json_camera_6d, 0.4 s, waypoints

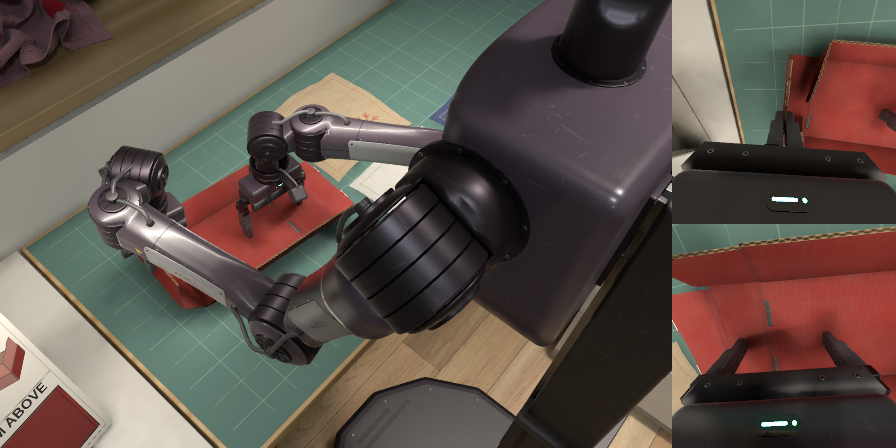R -120 -18 1230, -4 61 80, -74 52 -43, 110. L -303 64 1071, -11 66 74, 74 -45 50, 3. Base. Camera 979, 3 -61 -79
{"right": {"position": [-0.120, -0.018, 1.230], "rotation": [0.667, 0.607, -0.432, -0.744, 0.515, -0.425], "gripper": 0.110}, "left": {"position": [-0.303, 0.064, 1.071], "rotation": [-0.664, -0.604, 0.440, 0.740, -0.447, 0.503], "gripper": 0.003}, "base": [0.000, 0.000, 0.000]}

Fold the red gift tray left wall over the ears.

{"right": {"position": [-0.116, -0.007, 1.238], "rotation": [0.664, 0.600, -0.446, -0.747, 0.508, -0.429], "gripper": 0.110}, "left": {"position": [-0.295, 0.053, 1.071], "rotation": [-0.664, -0.601, 0.444, 0.738, -0.434, 0.516], "gripper": 0.004}, "base": [0.000, 0.000, 0.000]}
